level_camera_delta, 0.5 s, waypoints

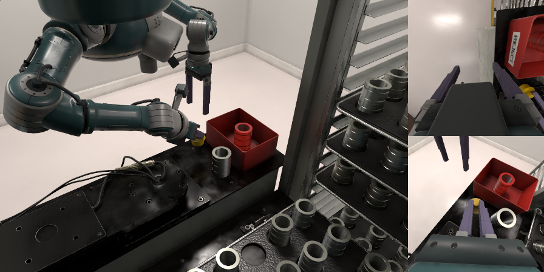R -17 525 679, 32 68 66, 90 0 -44, 12. L -19 549 858, -2 99 -11, 57 -8 -82, 80. Camera 701, 0 62 79, 100 0 0

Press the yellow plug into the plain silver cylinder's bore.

R560471445501520499488 L500500500
